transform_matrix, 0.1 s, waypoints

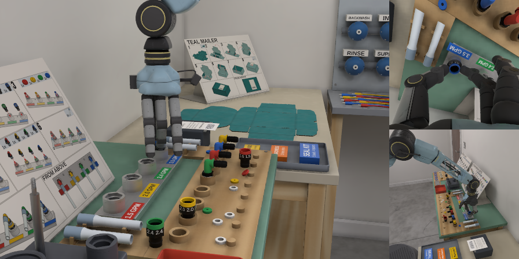R 774 -349 57, 0 4 -100, -4 100 4, 23, tips 0 -23 175, 30 94 177, 0 23 178, -30 94 177. Camera 844 692 375, -14 -95 -28, -99 15 0
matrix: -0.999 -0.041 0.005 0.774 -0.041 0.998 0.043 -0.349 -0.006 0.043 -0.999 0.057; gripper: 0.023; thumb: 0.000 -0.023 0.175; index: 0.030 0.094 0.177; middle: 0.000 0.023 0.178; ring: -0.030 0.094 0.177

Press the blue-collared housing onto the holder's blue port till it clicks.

matrix: -0.999 -0.042 0.013 0.774 -0.041 0.998 0.039 -0.348 -0.015 0.039 -0.999 0.058; gripper: 0.026; thumb: 0.000 -0.026 0.175; middle: 0.000 0.025 0.177
